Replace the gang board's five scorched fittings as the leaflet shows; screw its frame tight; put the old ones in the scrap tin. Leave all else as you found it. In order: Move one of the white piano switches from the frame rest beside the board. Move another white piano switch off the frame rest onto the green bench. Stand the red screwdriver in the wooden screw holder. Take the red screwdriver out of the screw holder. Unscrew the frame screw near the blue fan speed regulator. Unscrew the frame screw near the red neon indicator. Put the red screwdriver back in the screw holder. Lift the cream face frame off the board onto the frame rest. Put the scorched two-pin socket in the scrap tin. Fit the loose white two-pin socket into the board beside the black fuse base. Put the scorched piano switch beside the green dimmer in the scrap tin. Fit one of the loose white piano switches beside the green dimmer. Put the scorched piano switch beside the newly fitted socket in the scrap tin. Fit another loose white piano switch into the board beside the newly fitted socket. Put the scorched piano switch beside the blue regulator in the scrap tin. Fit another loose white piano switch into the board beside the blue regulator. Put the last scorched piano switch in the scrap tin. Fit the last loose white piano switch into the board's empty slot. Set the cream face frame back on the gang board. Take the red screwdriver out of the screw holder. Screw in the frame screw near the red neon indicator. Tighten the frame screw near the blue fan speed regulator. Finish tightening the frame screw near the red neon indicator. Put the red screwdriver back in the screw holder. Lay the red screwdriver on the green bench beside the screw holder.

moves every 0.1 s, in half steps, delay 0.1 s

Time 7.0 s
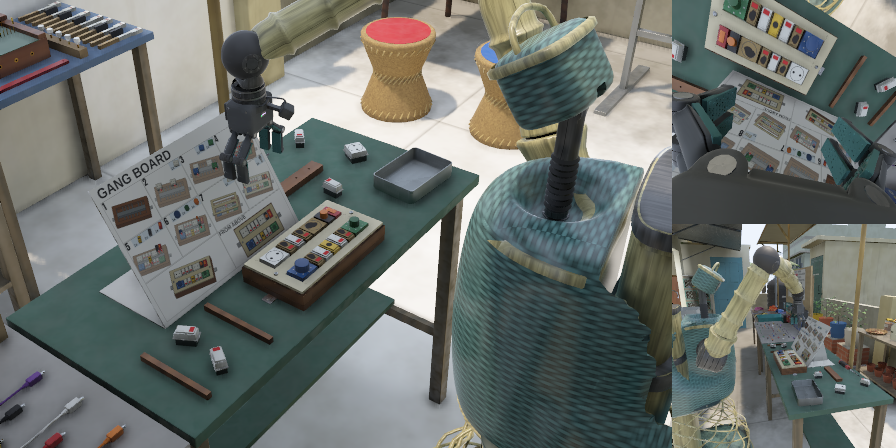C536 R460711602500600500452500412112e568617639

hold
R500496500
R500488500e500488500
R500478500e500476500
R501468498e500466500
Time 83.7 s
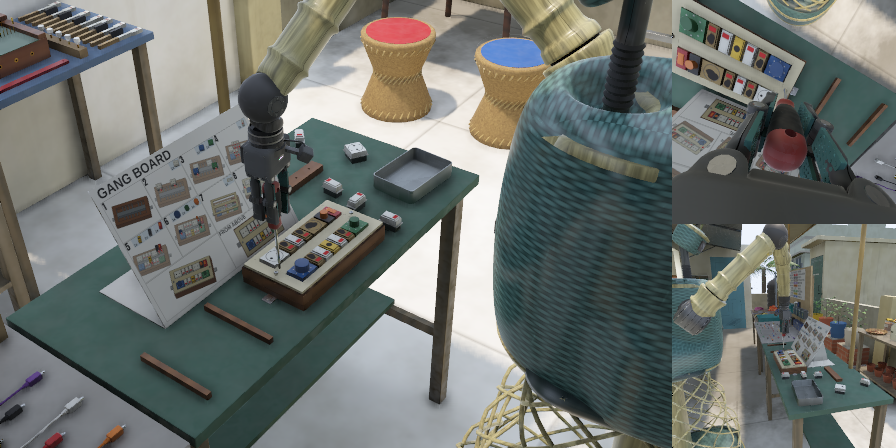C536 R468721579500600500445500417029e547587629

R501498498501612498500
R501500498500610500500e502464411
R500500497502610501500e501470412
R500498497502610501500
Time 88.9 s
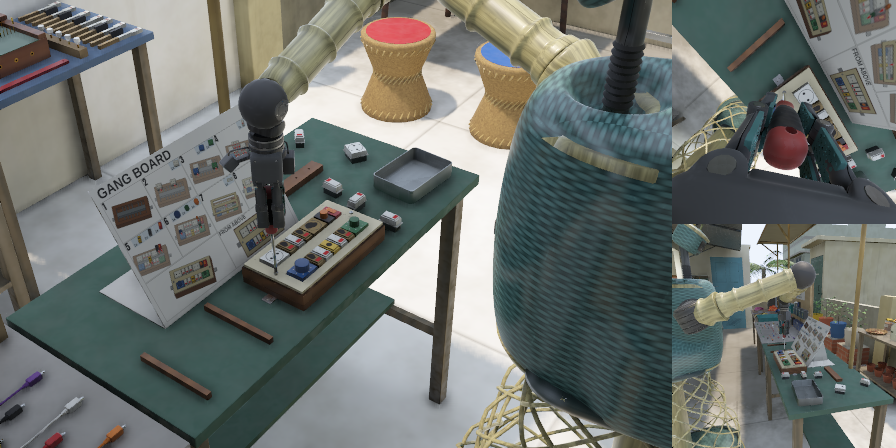C536 R469724578500600499489501599029e543633668

R502490501501446498500
R500484503501496498500
R500486500501552498500e500478490
R498494496503590500500e499472487
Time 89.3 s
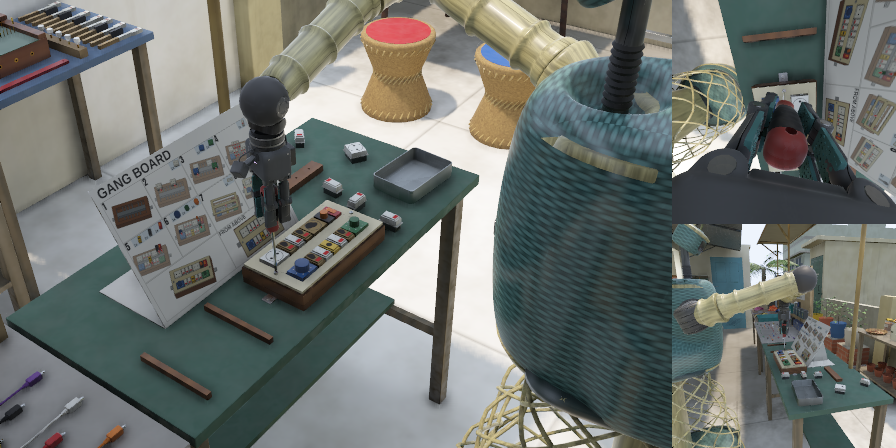C536 R469723579500600499451501587029e543635669

R497498498502604501500
R498500499500606500500e502470487
R500498500500606500500
R499500502500606500500e503466485
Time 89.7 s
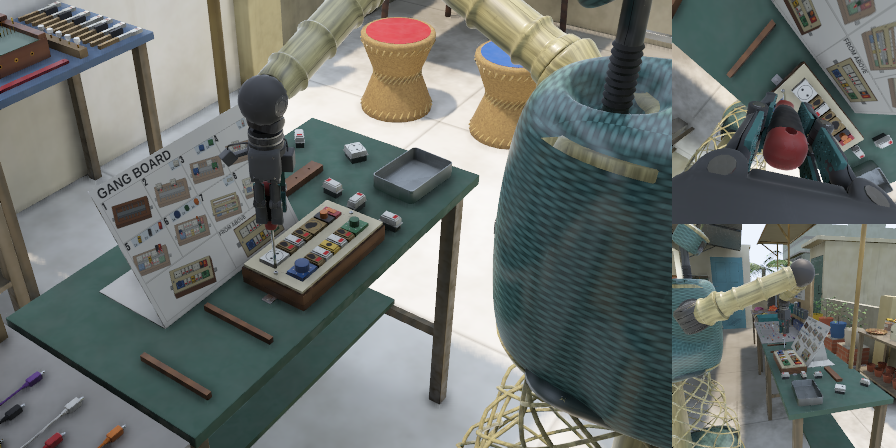C536 R469722578500600500522500598029e543629666

R497498500500606500500
R498500499500604500500e504464481
R500498500500606500500e505464479
R500500500500606500500e503462478
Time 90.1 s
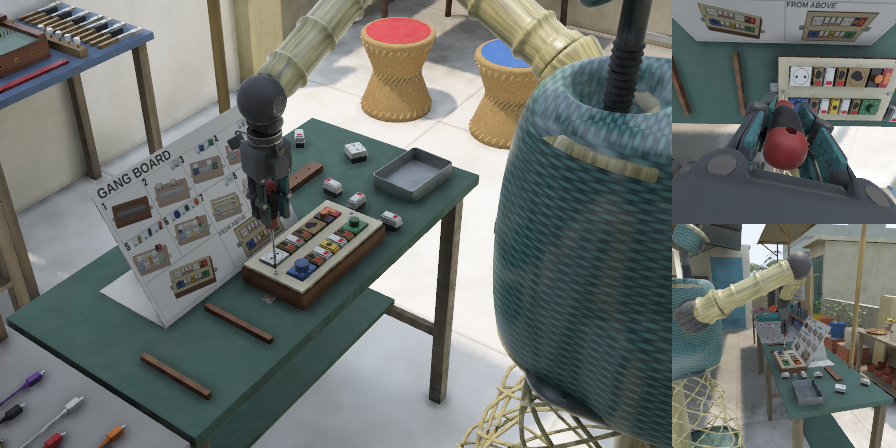C536 R468722579500600500585500553029e544621662

R500498500502606501500e504458473
R500498500502606501500
R500500500500606500500e504454466
R500498500500608500500e503456465
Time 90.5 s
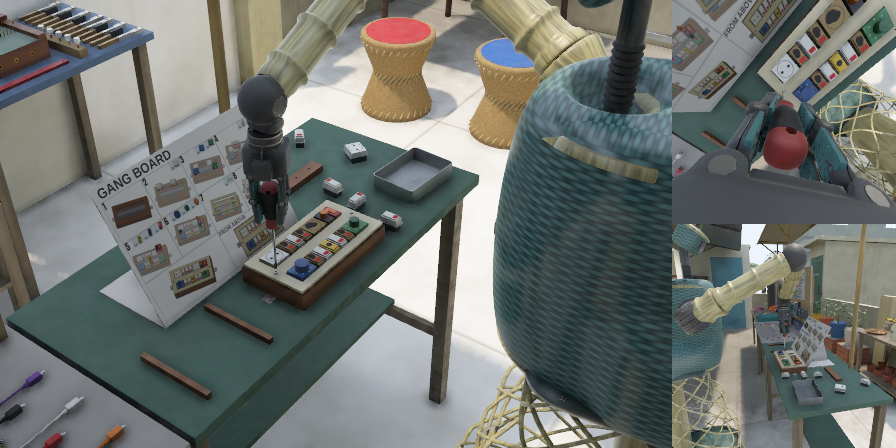C536 R468722579500600500597500476029e544612656

R500498500500610500500
R500498500500612500500e503450453
R501498498500612500500
R503500500500612500500e503448443
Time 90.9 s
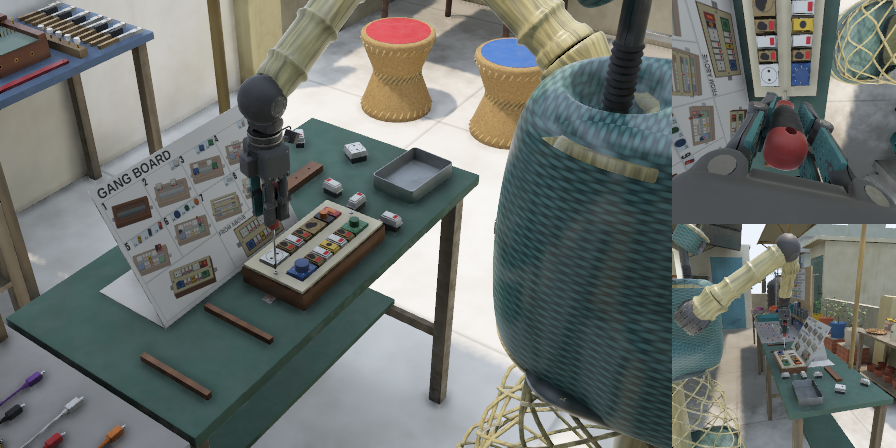C536 R468722579500600500548500412029e545602647

R502500501500610500500
R500498500500610500500e503450433
R501498498501612498500e502452428
R501500498501610498500
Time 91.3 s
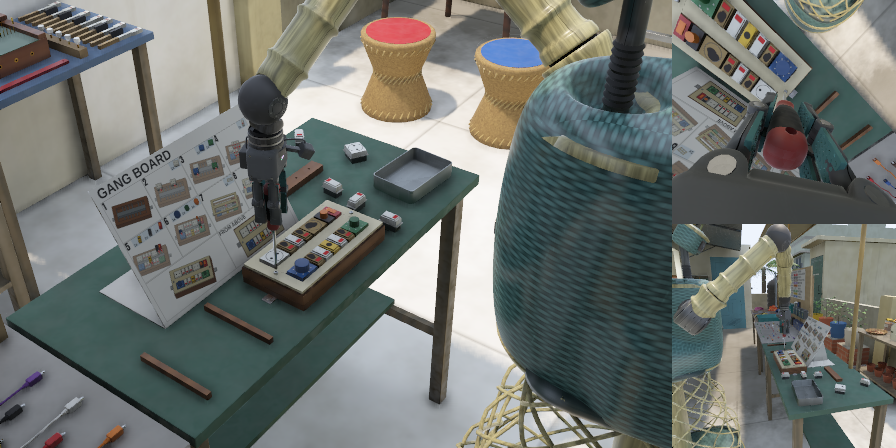C536 R468722579500600500467500406029e546590634

R501500498502610501500e503456416
R501498496502612501500
R501498498500612500500e502464411
R501498498500610500500
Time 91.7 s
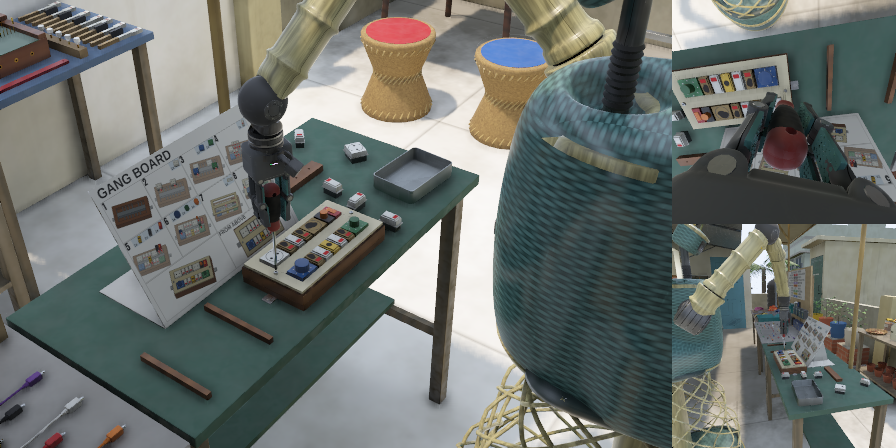C536 R468722579500600500408500462029e546580616

R500500497501610498500e499474411
R500500497501610498500
R498500499500610500500e500484410
R498500499502610501500
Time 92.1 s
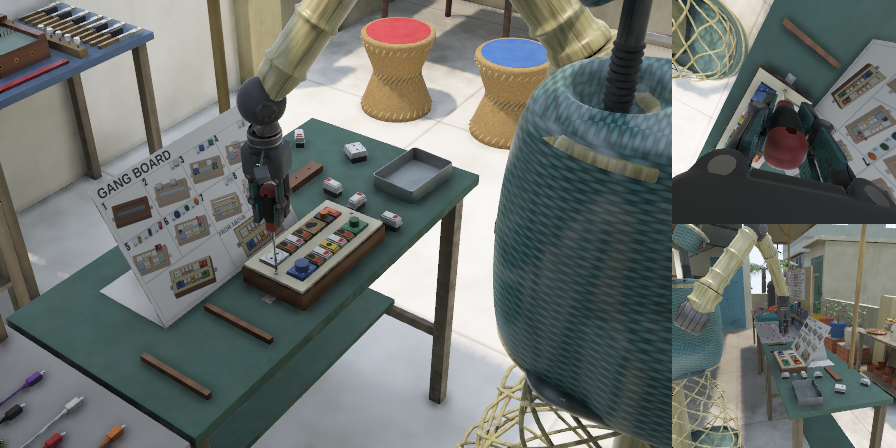C536 R468722579501600500410501543029e546575596

R500500500503582500500e500494431
R500498500500536500500
hold
R502500501500500500500
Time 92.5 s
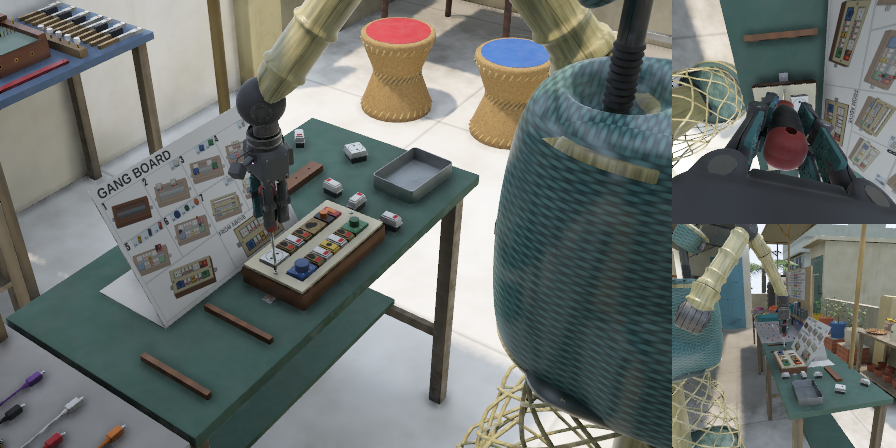C536 R468722578500600500448500585029e546573583

hold
hold
hold
R500502500
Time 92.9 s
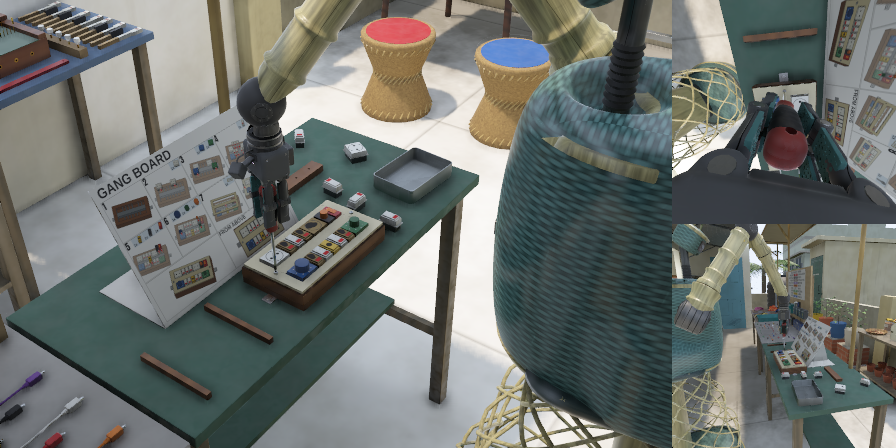C536 R468722578500600500448500585029e546573582

R501508498
R500514497
R498512499
hold
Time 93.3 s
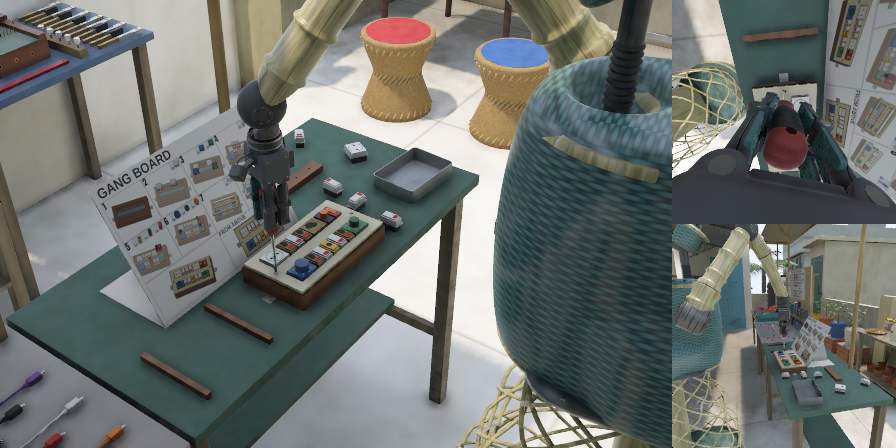C536 R468724578500600500448500585029e545574582

R502508501
hold
hold
R500508500500472500500
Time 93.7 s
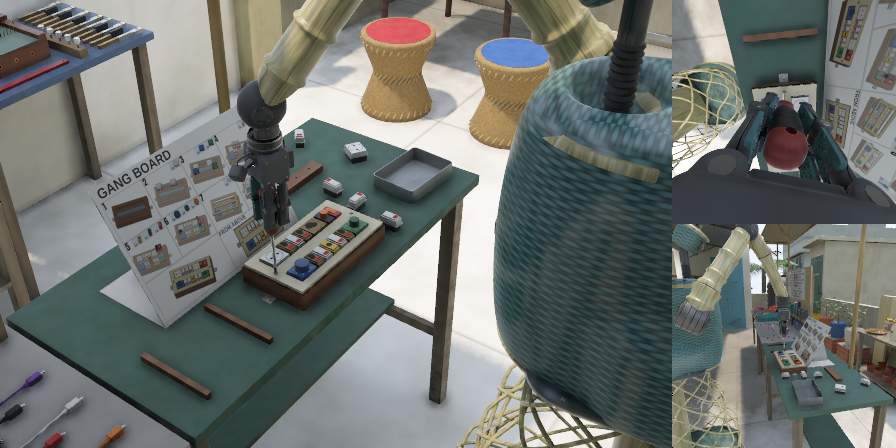C536 R468724578500600500448500585029e545574582

R502508501500426500500
R500508503498396499500e497514588
R502506504498388499500e495520604
R500506503498388499500
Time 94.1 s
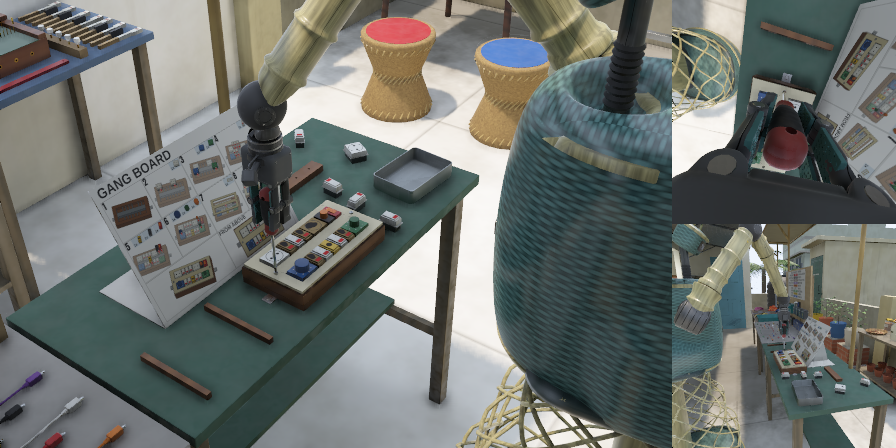C536 R468724578500600501416499554029e545575592

R500506503498388499500
R502506501498386499500e497536598
R502506501498386499500
R500506503498388499500e496548600
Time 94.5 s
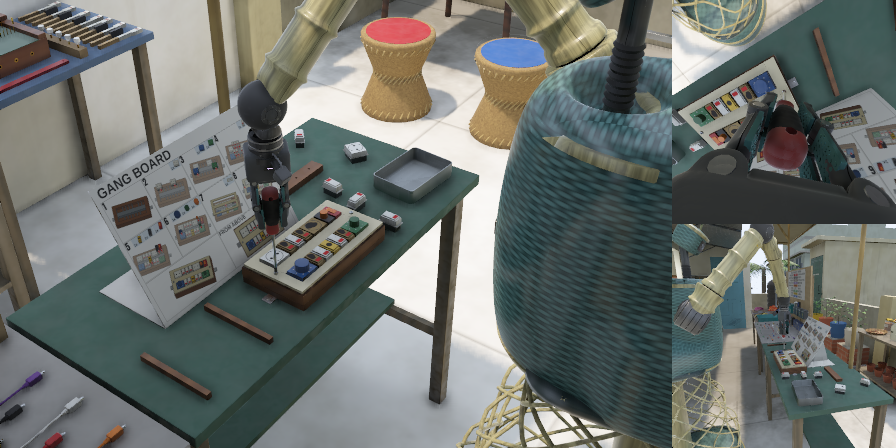C536 R468724578500600501404500473029e545580612

R500506503498388499500
R500504503498388499500e495554590
R500504503498386499500
R500504503500386500500e495558577
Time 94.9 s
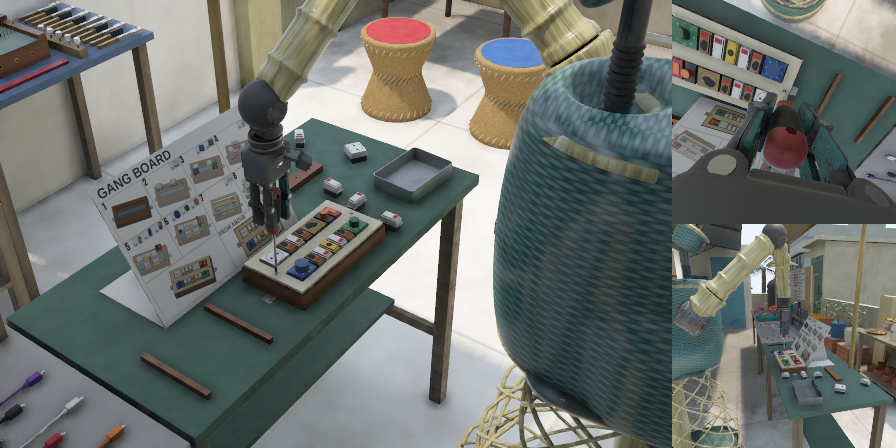C536 R468724579500600500455500411029e545589631

R500504503500388500500
R500504503500388500500e495558563
R499504502501388498500
R499504502501388498500e495556548
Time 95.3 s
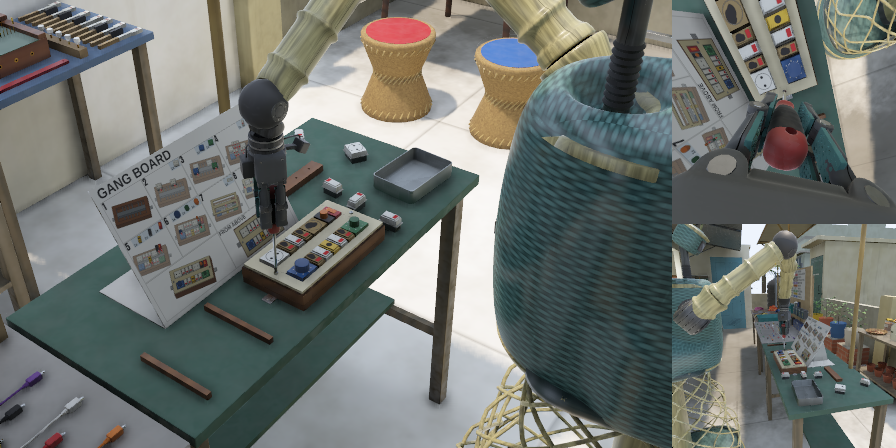C536 R468724579499600500537500407029e544601646

R499504502500388500500
R499504502500388500500e497552542
R499502502500390500500
R500502500500392500500e497544532
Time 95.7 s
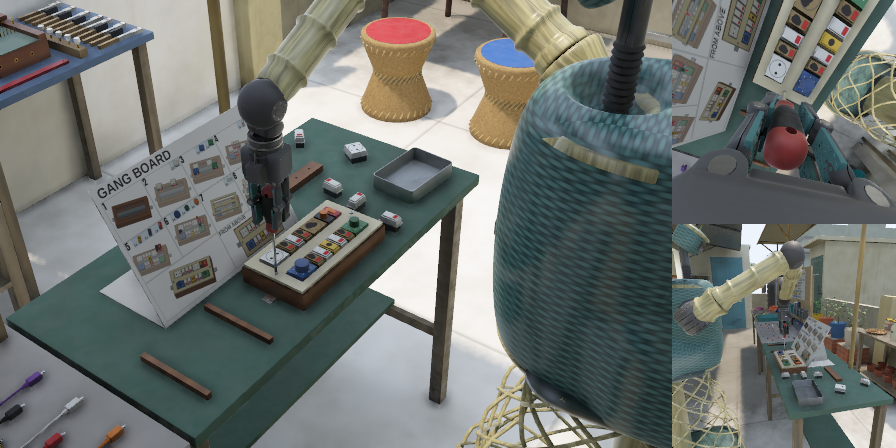C536 R468724579500600500594500465029e544612655

R500502500502394501500e496546529
R502502501502394501500
R502502501500394500500e497540525
R502502501500394500500
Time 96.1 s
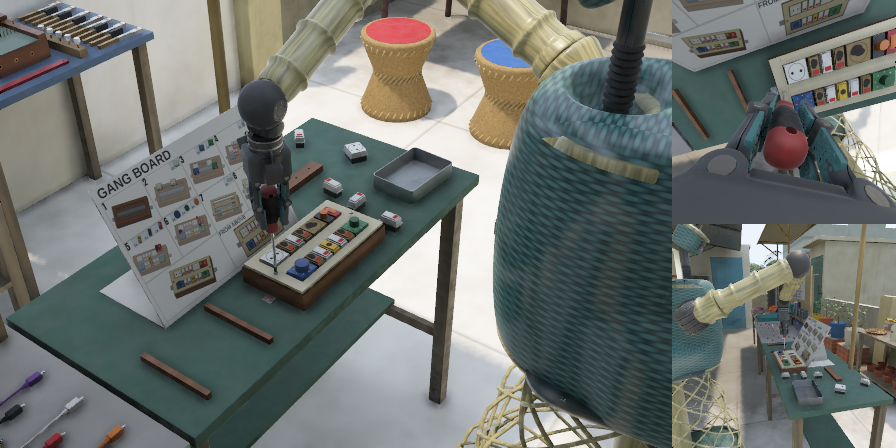C536 R468724578500600500590500543029e543621661

R501502498500394500500e496536517
R501502498501394498500e496538517
R503502500501394498500
R502502501500394500500e498534516
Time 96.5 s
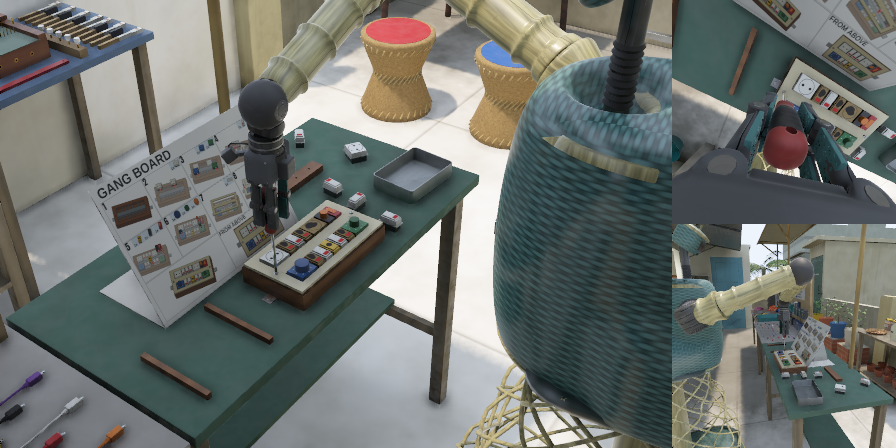C536 R469724578500600500532500595029e542629665

R503502502500394500500
R503502502501402498500e498530510
R502502501501438498500
hold
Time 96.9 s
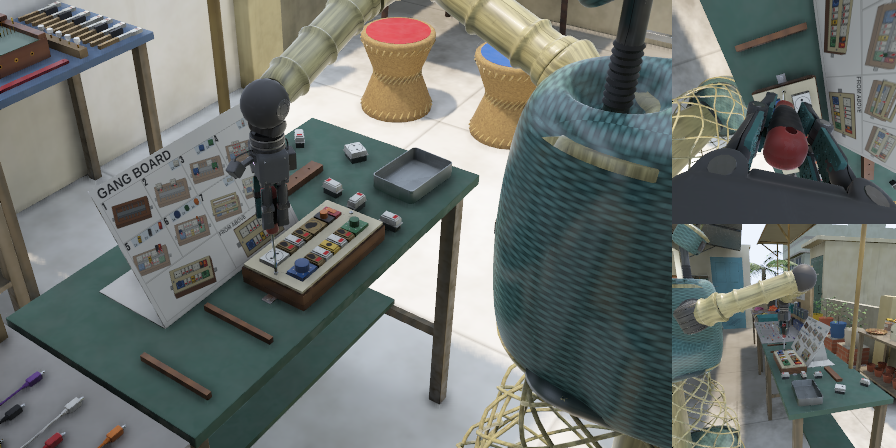C536 R469724578499600499457501590029e543636669

hold
R501502498503500500500
hold
R502498501501502498500
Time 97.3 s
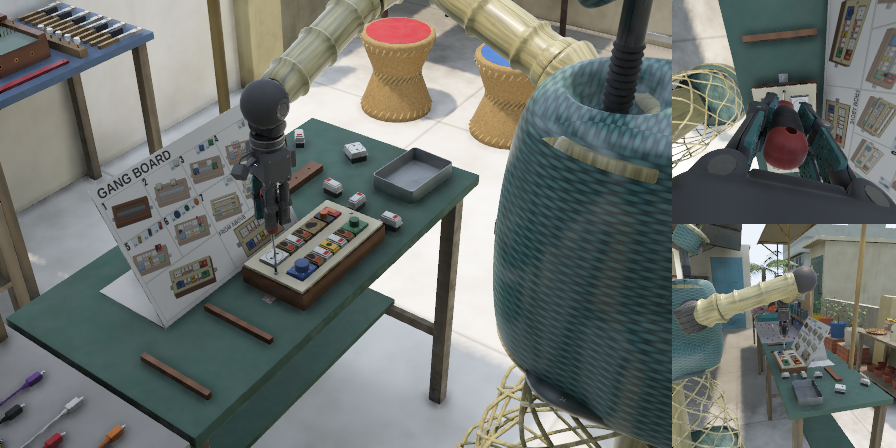C536 R469724578499600499448500585029e543637669

R502480501501506498500
R504462505501514498500
R509462509503538500500e514472500
R511474515501562498500e520474507
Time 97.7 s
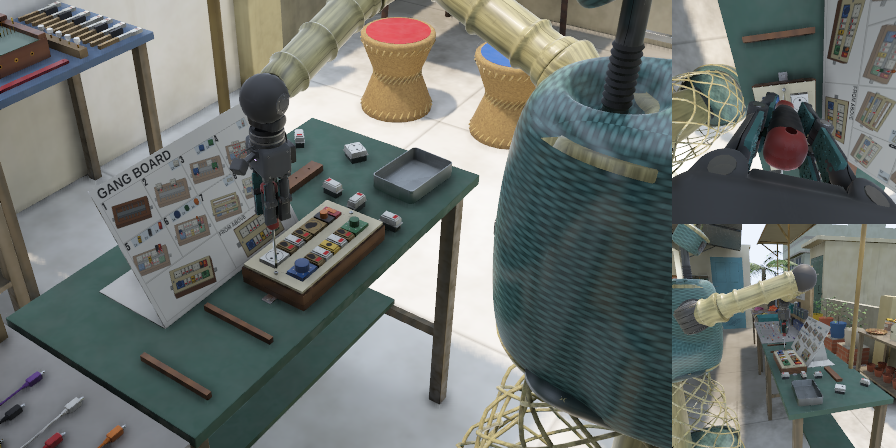C536 R469721579500600499452500588029e544634669

R515488523500584500500e524472507
R519492525500600500500e530464506
R522496525500606500500e531466507
R520494527500608500500e533462506
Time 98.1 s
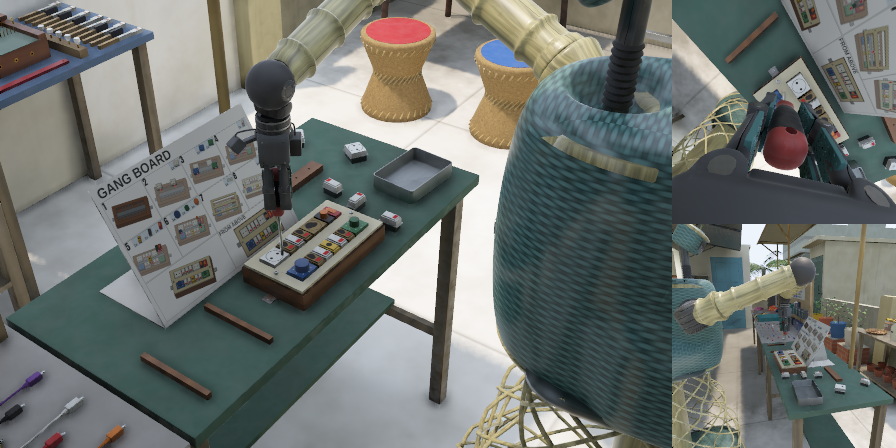C536 R473717583500600500510500600029e549627670

R519496528500608500500e532462503
R521496529500608500500e532462500
R521496529500610500500e533460499
R520496527500610500500e531460497
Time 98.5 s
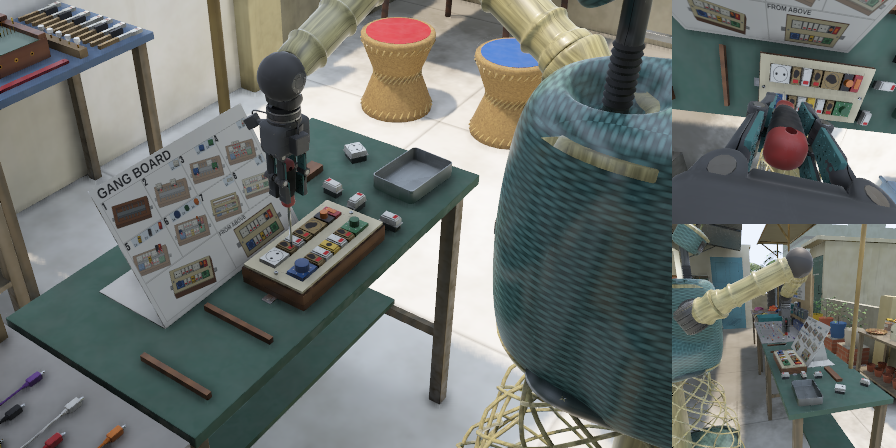C536 R477716590500600500579500561029e556619671

R520498527501608498500e529460494
R519498528501608498500e529458491
R520496527500610500500e531456490
R520496527500610500500e531454487
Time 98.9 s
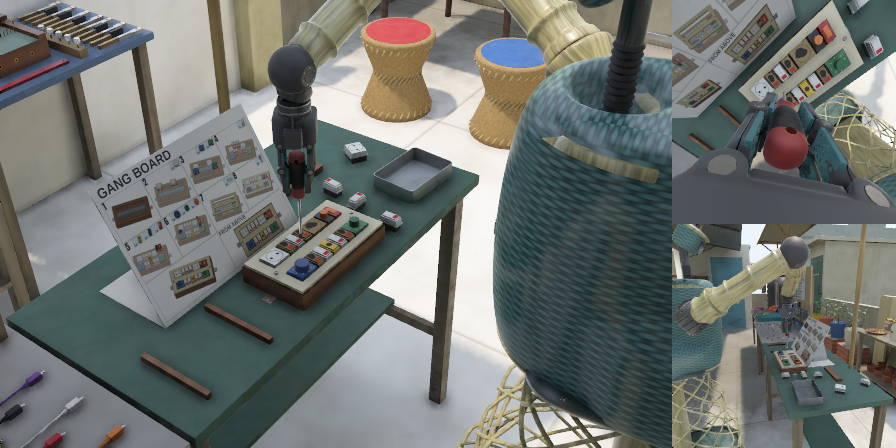C536 R481716596500600500599500484029e563611670

R520496527500608500500e529454484
R519496528501608498500e528454481
R520496527501610498500e527452475
R520496527501610498500e527450472
